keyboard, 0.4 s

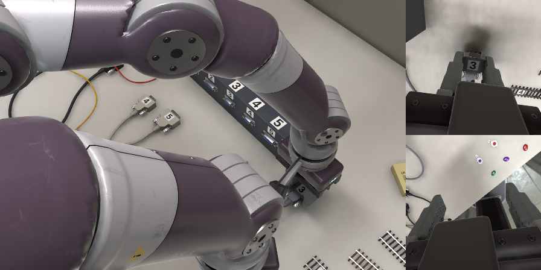R 6 544 153, 0 100 0, 7 0 -100, 94. L 137 709 368, 2 100 3, 61 1 -79, 32. Camera 1524, -4 82 57, 100 5 0

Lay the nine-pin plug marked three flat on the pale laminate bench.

L> f14 s1 k1 j1 x10
